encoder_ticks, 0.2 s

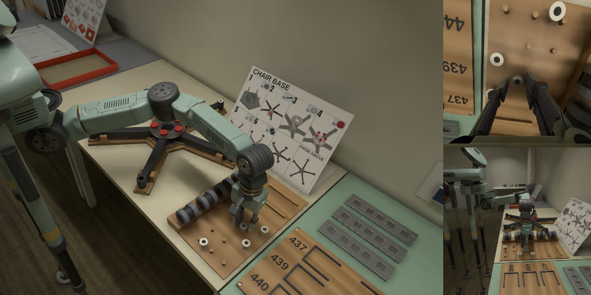R joints 27 103 93 69 77 92 75, 517 -554 50, 0 0 -100, -16 99 0, 33. Torso joints 531. Base. Camera 40 -884 828, 55 51 -66, 71 -70 6
2359,3217,3108,2836,2925,3090,2896,33,531,0,0,2048

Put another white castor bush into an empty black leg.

2357,3212,3111,2841,2929,3084,2894,33,531,0,0,2048
